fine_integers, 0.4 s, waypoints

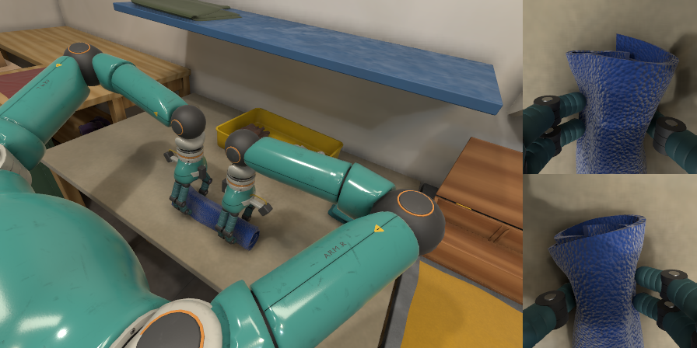R 404 -75 822, -3 -1 -100, -100 1 3, 40, tips 0 -31 146, 12 27 147, -12 26 147. L 404 71 823, -3 0 -100, 100 0 -3, 41, tips 0 32 146, 12 -26 147, -12 -27 147. Base. Camera 55 -318 1342, 68 38 -62, 55 -83 10
40441,-7480,82178,21881,-22139,-299,3967,0,-3053,14600,1151,2685,14659,-1152,2563,14705,40412,7061,82338,-22118,-22011,420,4125,0,3178,14589,1151,-2630,14710,-1152,-2685,14690,0,0,0

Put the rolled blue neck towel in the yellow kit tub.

40438,-7483,82173,21881,-22137,-297,0,0,-349,13626,1151,318,13992,-1152,338,13991,40407,7071,82353,-22120,-22010,422,0,0,348,13611,1152,-228,13946,-1151,-220,13929,-4,-14,-1
